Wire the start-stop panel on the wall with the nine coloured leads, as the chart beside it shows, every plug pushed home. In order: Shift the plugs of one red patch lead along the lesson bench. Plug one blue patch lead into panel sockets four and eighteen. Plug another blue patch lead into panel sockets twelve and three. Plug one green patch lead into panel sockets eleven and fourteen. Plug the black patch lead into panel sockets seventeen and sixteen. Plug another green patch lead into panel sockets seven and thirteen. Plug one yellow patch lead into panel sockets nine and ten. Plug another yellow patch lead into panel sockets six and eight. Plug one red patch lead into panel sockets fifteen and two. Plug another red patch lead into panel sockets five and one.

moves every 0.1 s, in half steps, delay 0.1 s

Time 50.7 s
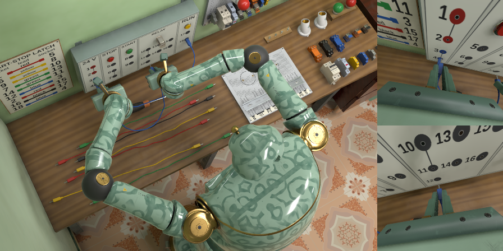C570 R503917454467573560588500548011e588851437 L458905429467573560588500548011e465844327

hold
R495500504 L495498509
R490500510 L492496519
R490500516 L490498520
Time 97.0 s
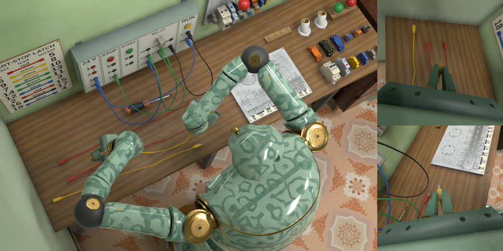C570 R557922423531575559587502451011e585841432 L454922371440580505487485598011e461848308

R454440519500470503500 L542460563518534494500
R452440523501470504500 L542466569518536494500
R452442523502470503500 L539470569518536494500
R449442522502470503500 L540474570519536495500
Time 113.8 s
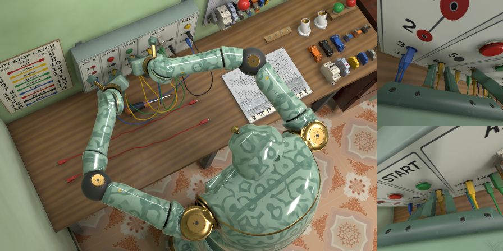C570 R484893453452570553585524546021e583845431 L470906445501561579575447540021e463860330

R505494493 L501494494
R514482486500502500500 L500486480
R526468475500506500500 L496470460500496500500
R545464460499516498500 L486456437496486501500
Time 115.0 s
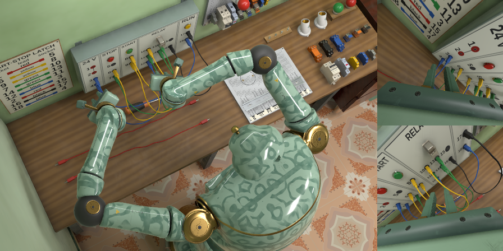C570 R512887435484574565598519503021e586827424 L454894414468571562553459574021e461848308

R569538461497540492500 L449528426482462504500e501492479
R564544462497540492500 L454536425484462505500
R561552465497538492500e480526500 L456542425485464504500
R559556469497538492500 L458548427484464502500
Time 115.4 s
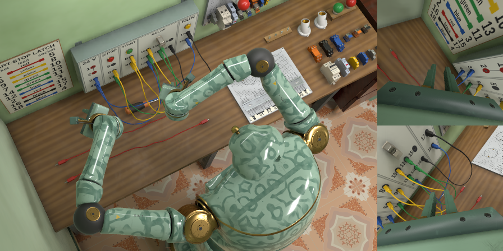C570 R524894428503575566597515479021e584827421 L444898401454576547535467588021e461846303

R555556472496538495500 L466550430484464502500
R553560474496538495500 L470554429484464505500
R553562476497538492500 L474556429484464505500
R550564479497540492500 L478558430485464504500
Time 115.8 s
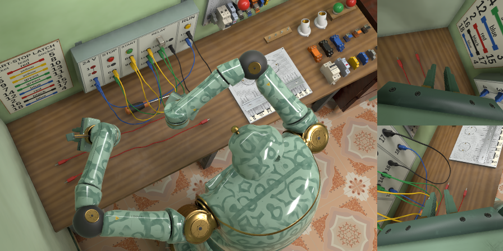C570 R537907421525576559586510450021e580834422 L435910384442578522509479597021e460848302

R548564480498540494500 L481558434485464504500
R548566483496538495500 L485560433485464504500
R546568487496536495500 L491560433484464502500
R541568491496536495500 L495560435485464504500
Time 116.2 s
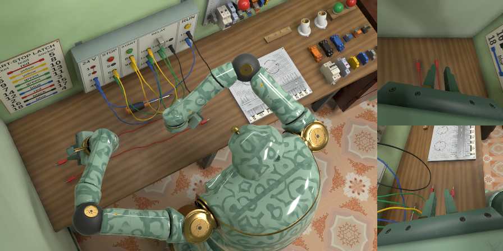C570 R547921417545576548569505428021e577845425 L431923369437578498484489598021e460851304

R535566493498536494500 L497560441487466503500
R525556496498530494500 L501552453488472501500
R513542497498522497500 L502540468491480502500
R507524499499512498500 L502522483494488502500
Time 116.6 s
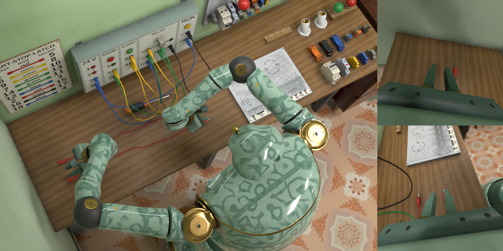C570 R554935416558574533549501413021e577857429 L430935357439576476461498592021e459856309

R504508499 L502508493
L502500499
hold
R500500500
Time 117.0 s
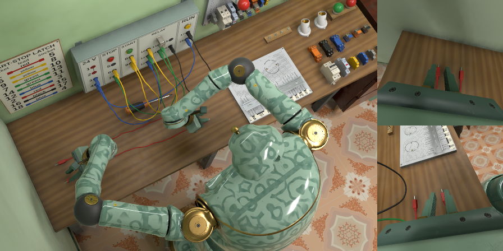C570 R555938416560574530544500410021e577860430 L431938355440574470456500590021e459857311

hold
hold
hold
R500514497e502518503 L501512502500492500500
R502530496500498500500 L502524503500486500500
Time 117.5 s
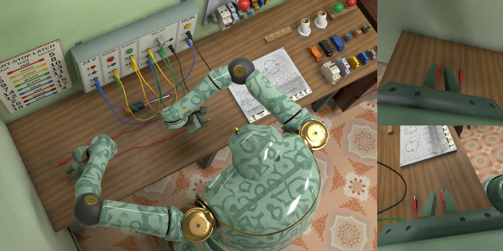C570 R555938416560574530544500410021e577860430 L430938355440574470456500590021e459857311

R502538499 L504534505500482500500
R502536499500498500500 L502536503500484500500
R500532497 L501536502502490499500
R502526499 L501530502
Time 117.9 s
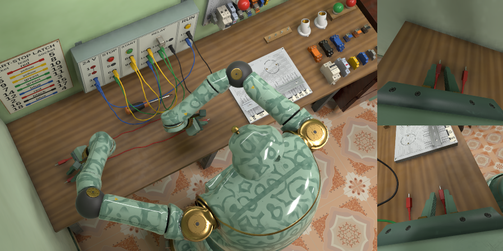C570 R555946415560574530545500411021e577866430 L431945356444574463445500584021e459862317

R502514499 L502518499
hold
hold
R502500499500498500479 L500498500500500500479
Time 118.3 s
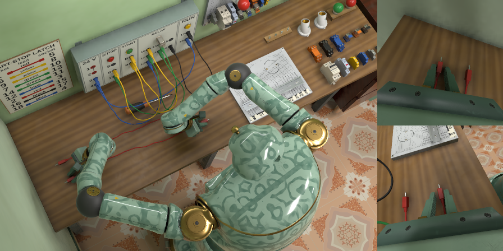C570 R555948415560574530545500411021e576869429 L431949356444575463445500583021e460864318

hold
hold
hold
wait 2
R500478500 L505476493
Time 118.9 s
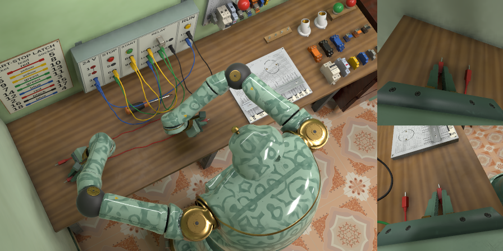C570 R555948415560574531546500411011e576869429 L431949356445575463445500583011e460864318

R500456500501496502500 L510454487
R500440503501486502500 L520438484501508502500
R501436507500474500500 L527436489498518501500
R500436513499468498500 L525440513498528501500
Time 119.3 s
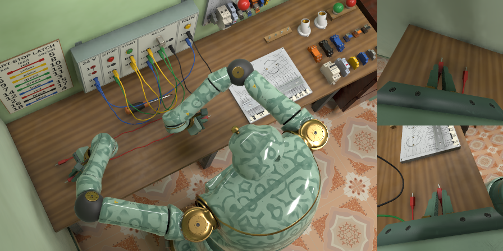C570 R555939416557574535552501415011e577863430 L434939354443575466448499586011e459859314

R499438518499466498500 L520448538498534501500
R499440524502466499500 L516452553500536500500
R495442527502466499500 L516454556500536500500
R493446531500466500500 L516454556500538500500
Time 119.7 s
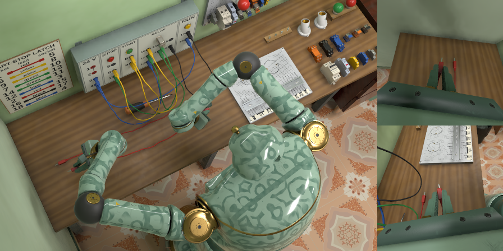C570 R555928419548574547569500428011e579849429 L437930360437574479467500595011e460851312

R493448533500466500500e528452503 L519454556501538502500
R490450539500464500500e533454507 L519454559501538502500
R488452540502464499500e531458504 L519456559501538502500
R483456544502466499500 L517456558500538500500
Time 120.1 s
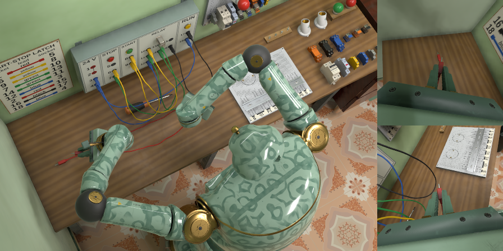C570 R552916428533574559587500451011e585838430 L441919374433574499498499600011e462846312

R482458545500466500500 L519456556500538500500
R480460546500466500500 L522456557500538500500
R477462546500466500500 L523458558501538502500
R475466545501466502500 L524460560501536502500
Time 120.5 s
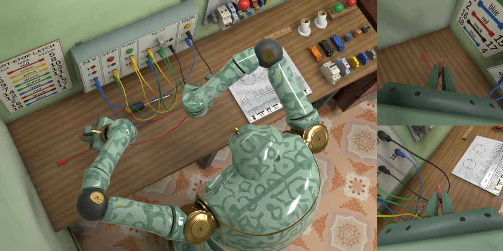C570 R549909436519574565596500471011e593830431 L445911385434574515522499598011e463842312

R470468546501464502500 L523462561500536500500
R469470545500464500500 L525466561500538500500
R466470544500466500500 L527468563501538502500
R463470544501466502500 L525470564501538502500
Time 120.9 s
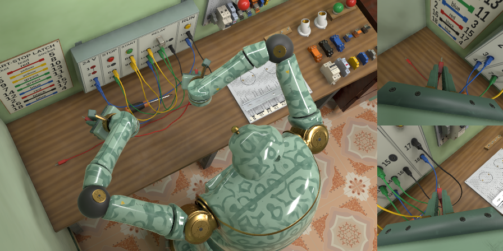C570 R543902445502574568600500496011e600827434 L449904398440573532547500588011e464840314

R463472544501466502500 L523470565500538500500
R462476542500464500500 L523472565500538500500
R460476539500464500500 L523472565501538502500
R457478539501466502500 L523474565501538502500
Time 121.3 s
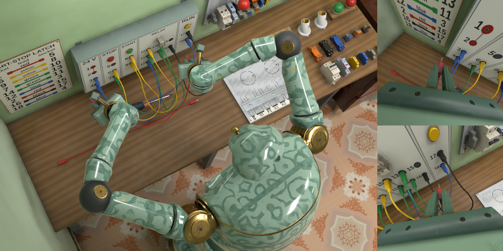C570 R535896455486574566598500521011e607826437 L454898411451573547569500572011e465840318

R458482538501468502500 L519478564500536500500
R466488532500472500500 L514484553500528500500
R476494524500480500500 L508490539502522499500
R486498511501488502500 L504494522503512500500
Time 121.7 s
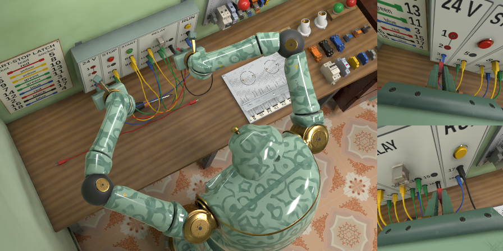C570 R525893463470573561589500545011e611829440 L458893426464573558586501552011e466840323

R494498502 L501496507
L500498500500500500500
hold
hold
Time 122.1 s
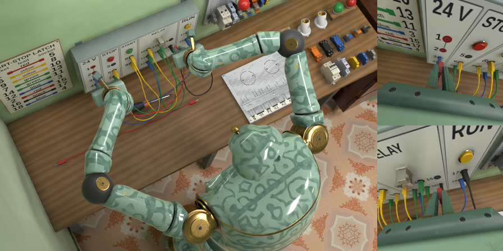C570 R524892464467573560588500548011e611830441 L459893428467573560588500548011e466841324

hold
R500498503 L498500504
R496498508 L493500511
R493498511 L491500515
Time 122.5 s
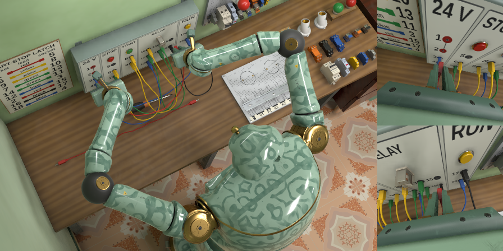C570 R524892465467573560588500548011e611831441 L458893428467573560588500548011e466841324

R493498511 L491500515
R494498512 L491498515
R493498513 L494498515
R493498513 L494498515
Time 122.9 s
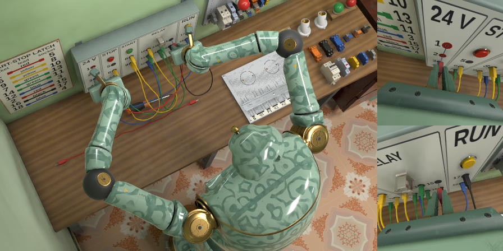C570 R522892467467573560588500548011e610831441 L456893432467573560587500548011e466842327

R493498513 L493498513
R496498508 L495500509
L497500505
hold
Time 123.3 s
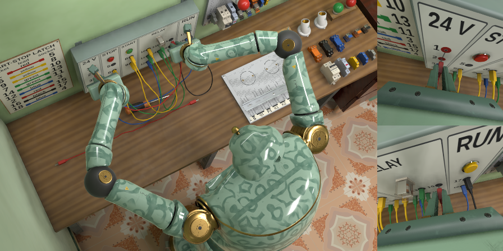C570 R521892469467573560588500548011e609832441 L455893433467573560588500548011e467843330

R498500504
R498500507 L497500505
R495500514503500500500 L493500513501500502500
R490502523 L488502520502500503500
R487502528504500502500 L486502524
R486504531 L482502529504500502500
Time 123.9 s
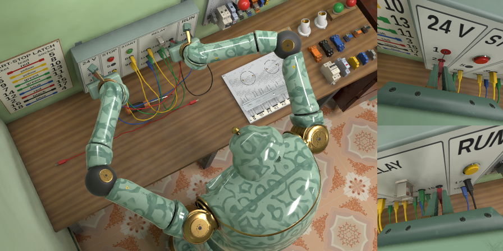C570 R521892470468573560588500548011e609833441 L455893434467573560588500548011e467843331

R486504531505500503500 L481502528
L486502521505500503500
hold
hold
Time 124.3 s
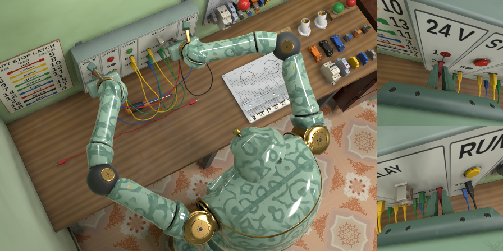C570 R520892471467573560588500548011e608834442 L454893435467573560588500548011e468844332

R497504512 L492504509
R502504503504500502510 L497504500505500503510
R503504500 L499504498
hold
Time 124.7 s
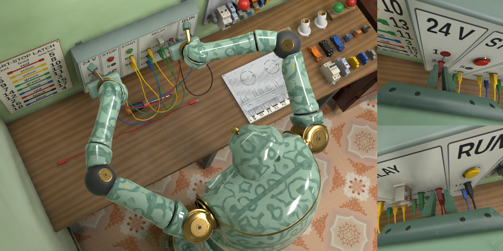C570 R520893472467572561588500548021e609833442 L454893436467572561588500548021e467843331

hold
R502494496 L502492493
R505488491 L508482484
R511480481 L511470469500496500500
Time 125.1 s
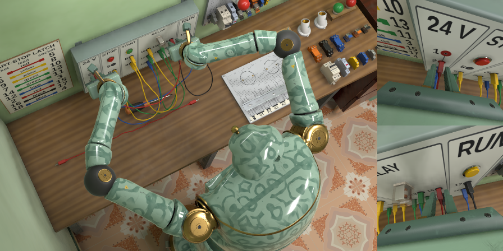C570 R520893471467572561588500548021e609833442 L454893435466572561588501548021e467843330

R518472468500502500500 L503466449500484500500
R525468457500506500500 L489472435500472500500
R532474447500514500500 L476486430500466500500
R537484440500520500500 L467500429499462498500
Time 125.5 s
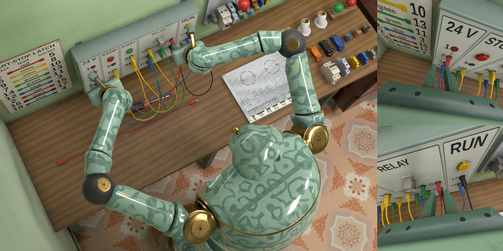C570 R524888466468572562589500546021e611828440 L454888426460571558582500557021e466839323

R539496436498522501500 L466514430500462497500
R536506436497524500508 L467522435499462498500
R533518436499526498500e472488481 L468534436499462498500
R532528437499526498508 L471540441499462498500
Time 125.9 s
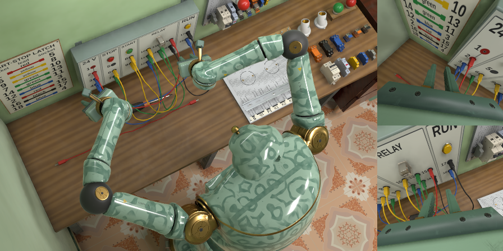C570 R532887452479572566595501530029e611822435 L446891410446572543562500579021e465837316

R529538439500524500500 L473546443499462498500
R527544443497524500500 L475548446500462500500
R523548449497524500500 L476550447500462500500
R522552450499526498500 L476552447499464498500
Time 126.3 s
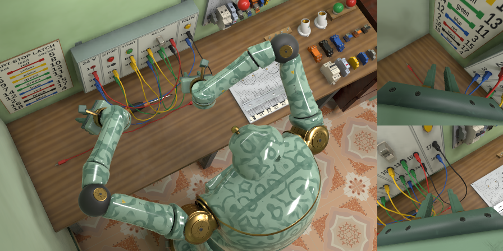C570 R538895439491573568599501513037e603822432 L441900398436572527538499592021e464839315

R520556454500524500500 L478552449499464498500
R518558458500524500500 L478552449500462500500
R518562465497524500500 L479552450500462500500
R517566469497524500500 L480552452499464498500
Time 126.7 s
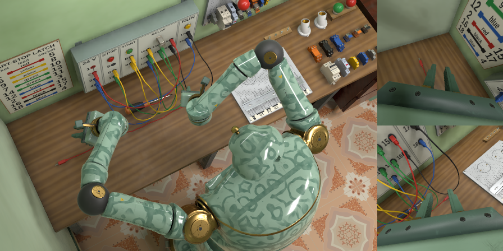C570 R542907430503573568600501495037e592827429 L436912388432573509512499599021e463843317

R516568475498524501500 L479554450499464498500
R515570483500524500500 L479554450499464498500
R513572495499524498500 L477552452500464500500
R511570504497524500500 L479554453500464500500
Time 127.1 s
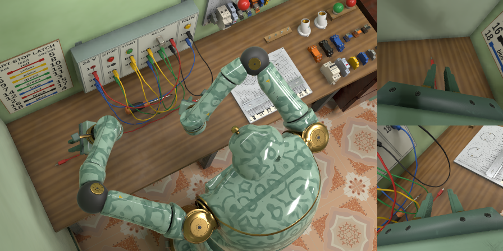C570 R546922426515573566597500477037e583837428 L431923377433574491486499599021e462848319

R505564516498522501500e488558514 L478554456499464498500
R500554523500518500500e493552513 L479552460499464498500
R497540522500512500500 L482542471500472500500
R495528519500508500500 L486532483500480500500
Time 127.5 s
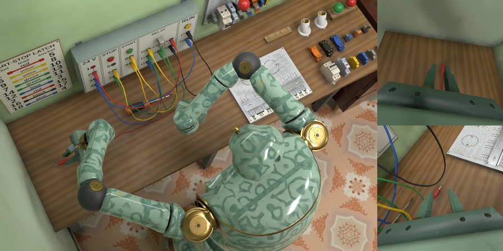C570 R546935429525574562593500463037e579849429 L426934369438574473460500592021e461855321

R496514511 L493516491500488500500
R498504504498502501500
hold
L500498500
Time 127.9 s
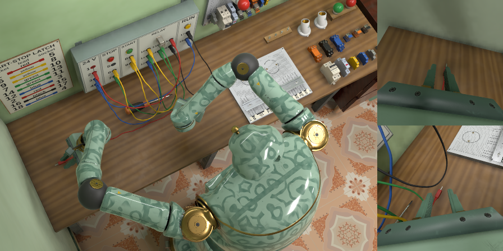C570 R545938431527574561592500460037e579853430 L425938367440574469454500589021e461858323

hold
hold
R497512510500498500500 L495512509
R494526522 L486526518
R493536526500496500500 L484536522500502500500
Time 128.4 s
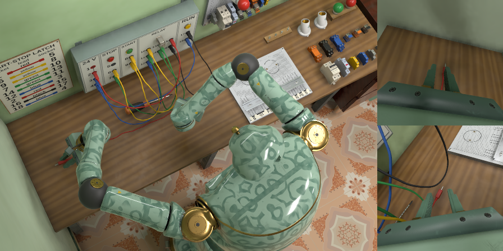C570 R545939433526575561592500461037e579853430 L424939368440574469454500589021e461859324

R492538522 L488536520
R496534511 L493532511
R501528504 L497528502
R500516500 L500518500
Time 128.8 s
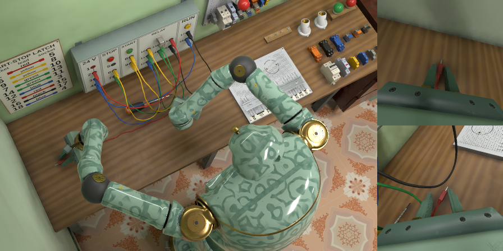C570 R544947437526575562592500462037e578859431 L421947372440574469454500589021e462865329

hold
hold
R502498499500498500463 L502498499500500500479
hold
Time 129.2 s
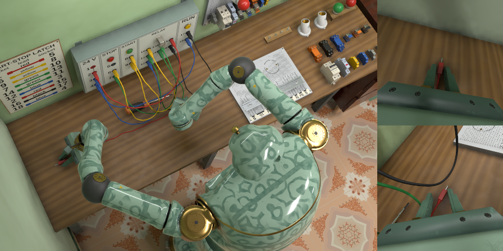C570 R543948437525575562593500462032e578861431 L421949372440574470455500589021e463867329

hold
hold
hold
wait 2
R503482495 L505476491
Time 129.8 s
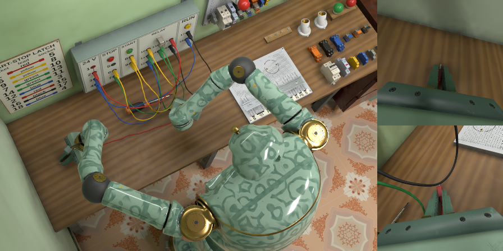C570 R543948437525575562593500463011e578860431 L421949372440574469455500589011e463867330

R507466487 L513458477
R520462464 L528456448
R533470441 L542468424500502500500
R539474426 L548464432502510499500
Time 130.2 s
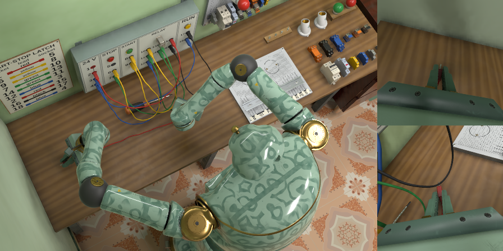C570 R545943433525575562593500463011e579856431 L424942367440574470455500589011e461861323

R535470424e490486487 L545454460506518498500
R511452446501496502500e495472487 L537446504508526497500
R481432469501490504500 L528444539508532497500
R459418484500482510500 L523442558509536498500
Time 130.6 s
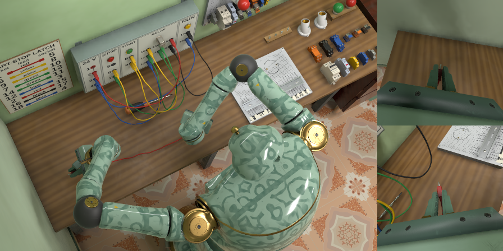C570 R551936419523575562593501464011e578851428 L433934358438576481466497594011e459854308

R452420487499476511500 L523444561510538497500
R445420492500474513500 L521444562512538499500
R442422494500474513500 L521444565512538499500
R436428497500474513500 L519446564510536497500
